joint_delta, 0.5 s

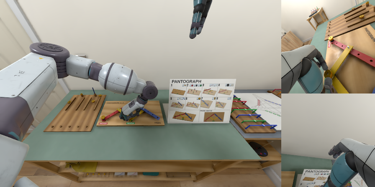R joints 138 29 -73 101 77 -105 74, 689 -14 528, 0 0 -100, 99 -11 0, 119, tips 21 -14 152, 30 130 154, 6 130 155. L joints 122 42 -115 114 100 -102 -155, 543 225 42, 1 0 -100, 69 -72 1, 14, tips 25 -34 132, 27 -80 134, 9 -56 79. Torso joints 452. Base. Camera 211 30 569, 72 27 -63, 35 -94 0

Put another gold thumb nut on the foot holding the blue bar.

R498501499501500501500500t500500500i500500500m500500500 L523579516421626516629506t499504500i499494501m500501513 T501 B500500500
